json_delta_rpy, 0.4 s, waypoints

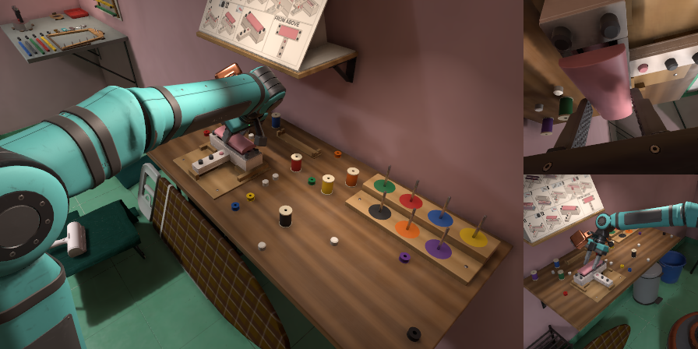R 684 324 81, 2 59 -81, -100 4 1, 49. Camera 214 -334 588, 51 59 -63, 74 -67 -3

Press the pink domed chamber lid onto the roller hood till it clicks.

{"arm": {"position": {"x": -0.5, "y": 1.0, "z": -10.2}, "rotation": {"roll": -0.7, "pitch": 0.0, "yaw": 0.0}, "grip": 0.36}}
